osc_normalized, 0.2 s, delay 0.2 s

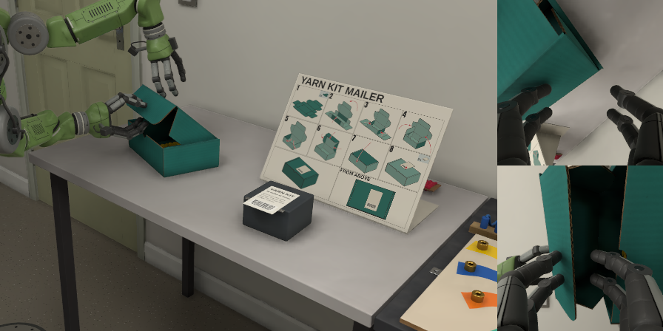R 509 23 133, 100 -8 2, 2 0 -100, 37, tips 18 -31 146, 18 22 146, -18 21 146, -18 -31 147. L 634 71 189, 31 -7 -95, 66 73 16, 78, tips 18 48 147, 18 -46 147, -18 -48 147, -18 47 147. Base. Camera -132 -1353 642, 55 74 -40, 82 -58 5

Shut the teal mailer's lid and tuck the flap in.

[-0.015, -0.008, -0.040, 0.012, 0.262, 0.000, 0.62, 0.000, 0.016, -0.002, 0.000, -0.044, -0.010, 0.000, -0.042, -0.009, 0.000, 0.056, -0.009, -0.015, 0.002, -0.012, 0.000, 0.000, 0.000, -0.31, 0.000, 0.000, 0.000, 0.000, -0.008, 0.000, 0.000, 0.000, 0.000, 0.000, 0.000, 0.000, 0.000, 0.000, 0.000]
